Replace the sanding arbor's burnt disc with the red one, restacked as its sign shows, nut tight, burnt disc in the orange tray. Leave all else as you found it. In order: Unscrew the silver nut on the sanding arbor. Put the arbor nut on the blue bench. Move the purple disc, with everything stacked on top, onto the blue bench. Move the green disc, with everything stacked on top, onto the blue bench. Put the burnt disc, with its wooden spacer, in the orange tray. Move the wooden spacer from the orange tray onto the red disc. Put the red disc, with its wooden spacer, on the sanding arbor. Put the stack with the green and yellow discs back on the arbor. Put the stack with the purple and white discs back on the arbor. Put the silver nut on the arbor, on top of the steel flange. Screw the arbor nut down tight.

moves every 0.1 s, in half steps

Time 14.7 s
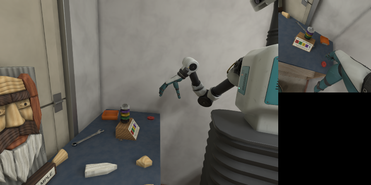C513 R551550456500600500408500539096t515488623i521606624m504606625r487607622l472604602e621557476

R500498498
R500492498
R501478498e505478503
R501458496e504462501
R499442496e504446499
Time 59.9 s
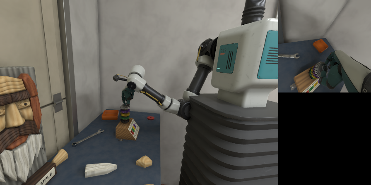C513 R482562439495600498471501596012t518528606i517567608m506544574r490540566l478539559e561557413

R502496495500574504500
hold
hold
hold
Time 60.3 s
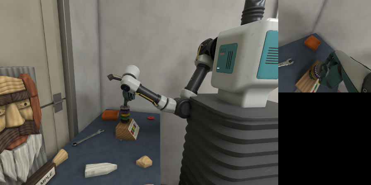C513 R482562439493600499493500600012t518528606i517567608m506544574r490540566l478539559e556554411

hold
hold
R501498497500496500500t500505500i500495500
R501498497500490500500
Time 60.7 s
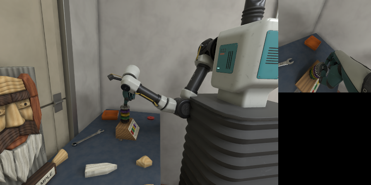C513 R482562439493600499491500600009t518530606i517564608m506544574r490540566l478539559e556554411

R502498499501478497500i501495500
R502496499501464497500i501494500
R503496501500446496500i500499499
R502496499502428495500t500499499i500497498
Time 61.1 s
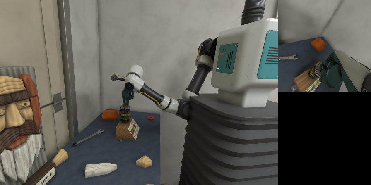C513 R482562439496600497464501593006t518532607i518562608m506544574r490540566l478539559e560556412

R502498499503406496500t500503497i501494496m500500497r500500497l501500498
R500496500504392498500t500506496i501492495
R500496500504386498500i501492496m500500497r500500497l501500497
R500494500504386498500t501507497i502491496m500500497r500500497
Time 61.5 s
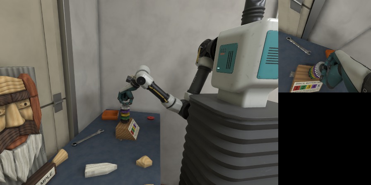C513 R482562439500600499411501545004t518532606i518560607m506544571r490540563l479539557e567560423

R499496498503390501500i502491497m500500497l501500498
R499496498503396501500m500500497r500500497l500500498
R499496498500398500500m500500497l500500498
R498496496500400500500t501507496m500500497r500501497l500500498
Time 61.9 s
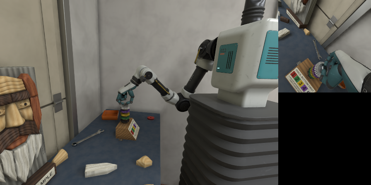C513 R481562439500600501403501476004t518533606i519560608m506544566r490540560l479539554e570558452

R500498496500398500500
R500498496500390500500m500500497r500501498l500501498
R500498496501386502500
R500496496502382504500
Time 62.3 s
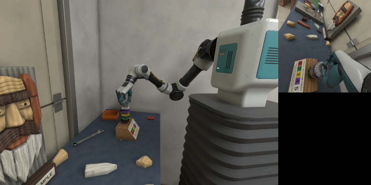C513 R481562439498600502445501416004t518533606i519560608m506544563r490541557l478540552e565547474

R500496496503382505500m500501499r500501499l500501499
R500496496501382506500
R500496496499394507500
R501492497498434505500r499501499
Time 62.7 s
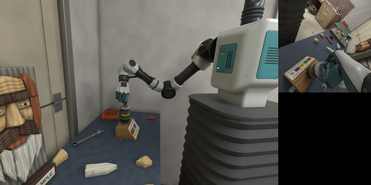C513 R481562438493600499517500401004t518533606i519560608m506545563r490542557l478541551e551542468

R501488497499474503500
hold
hold
R502496499502502499500
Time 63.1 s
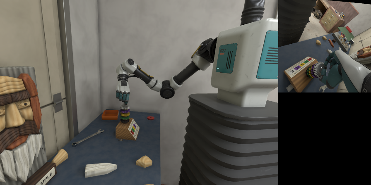C513 R481561438493600498522500402004t518533606i519560608m506545562r490542556l478541551e548542467

hold
hold
R501490497
R501482497
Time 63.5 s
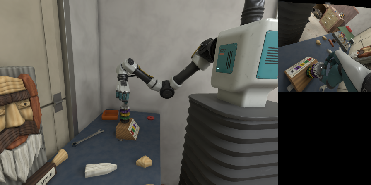C513 R480560438493600499521500402004t518533606i519560608m506545562r490542556l478541551e548542466

R498474487500504500500
R492474475500510500500
R483486453499514498500
R475506434499518498500
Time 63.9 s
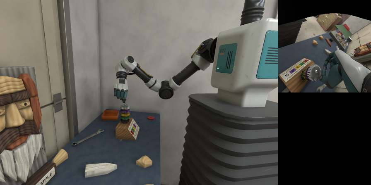C513 R478557433494600499515500401004t518533606i519560608m506545562r490542556l478541551e545542463

R468526420501522497500
R465542413501526497500
R464552411501528497500
R465558413499528498500
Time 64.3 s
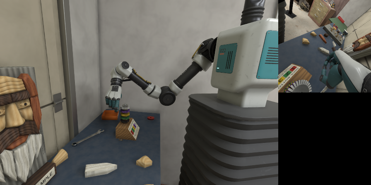C513 R471566416496600500497500400004t518533606i519560608m506545562r490542556l478541551e543547443

R466562416500528500500
R468566420500528500500
R470572423502528499500
R471576425501528497500
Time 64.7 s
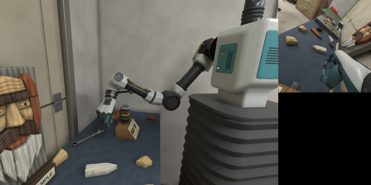C513 R464580401498600500479500402004t518533606i519560608m506545562r490542556l478541551e544549427

R472580431499528498500
R475586437500528500500
R479588450500526500500
R485584461500524500500
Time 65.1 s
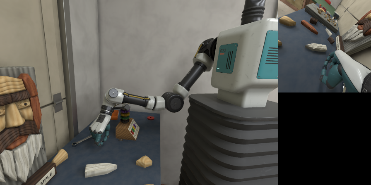C513 R459597389500600500462500408004t518533606i519560608m506545562r490542556l478541551e544548416

R491568478500520500500
R496552488501514502500
R500534496501508502500
R502524499
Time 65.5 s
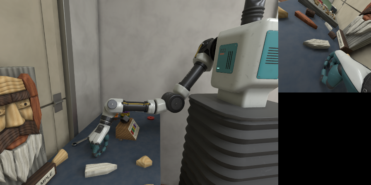C513 R458607387501600500454501411004t518533606i519560608m506545562r490542556l478541551e545547414

R502514499
hold
R503502501
hold
hold
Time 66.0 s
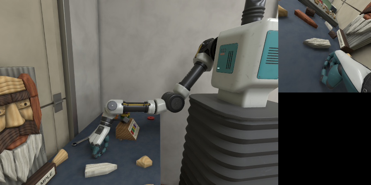C513 R458608386500600500454500411004t518533606i519560608m506545562r490542556l478541551e544547414

Rt501504498i500495497
R503504501500498500500t500501499i500499499
Rt500498500i500501500
Rt500496502i500504501
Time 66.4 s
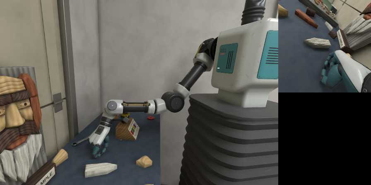C513 R458608387500600500455500411006t518532606i519560607m506545562r490542556l478541551e544547414

Rt500494502i500507501m500500501r500500501l500500501
Rt499494502i499507501m500499506r500500503
Rt498494501i498506501r500499504l501498505
R504490500t498495500i498504501m500500506r500498507l501499503
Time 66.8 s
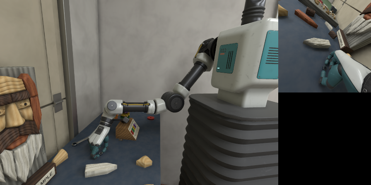C513 R458608386500600500454500411013t517527607i518566607m506544568r490541560l478540554e544547414

R504472500t499496500i498503501m500500506r500500504l501498504
R502452499500502500500t500499500m500500506r500499505l501499505
R502444499t501504499i501496498m500500503l500499503
R504454498t500503500i500498500m500500501l500500502
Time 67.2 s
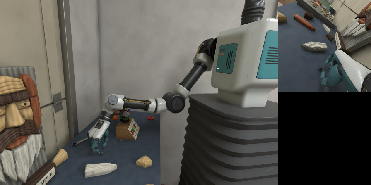C513 R458600387500600500454500411014t517526606i517567607m506544574r490540565l479539559e545548414

R504476498t500503499i500496499
Rt500499500i500500501
Rt500502499i500497499r500500499
Rt500500501i500501500r500500501
hold
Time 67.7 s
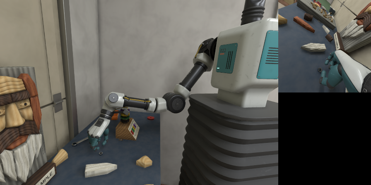C513 R458598387500600500454500411011t517528606i517565608m506544574r490540566l478539559e545548414

Rr500500501
R503496501
hold
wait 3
Rt501497504i499504506m500500504
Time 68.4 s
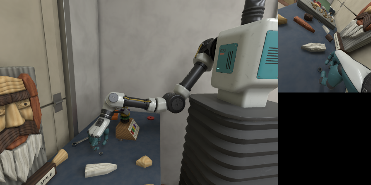C513 R458598387500600500454500411012t517528607i517566608m506544574r490540566l478539559e546548414

Rt501488513i498516515m499503520
Rt500473517i504530516m498523542
Rt499469512i506531509m500555545
Rt500474503i507520501m501552528
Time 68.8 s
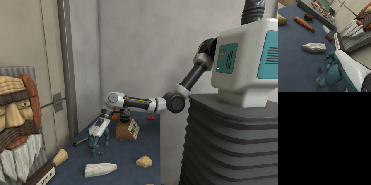C513 R458598387500600500454500411064t517502625i520597626m504566618r490540566l478539559e546548414

Rt498486498i504508499m502534508
Ri502503499m501517500
hold
Rt499499500
